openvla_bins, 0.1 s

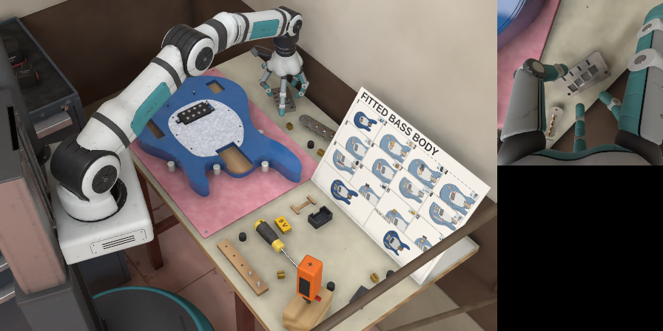R 110 -231 1975, 2 67 74, 98 -17 13, 71, tips 0 -43 146, 112 -36 131, 25 35 146, -26 35 147, -111 -36 131. Base. Camera 1354, -2 -67 -74

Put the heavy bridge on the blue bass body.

128 133 134 128 128 128 115 128 128 128 128 128 128 128 128 128 128 128 128 128 128 128 128 128 128
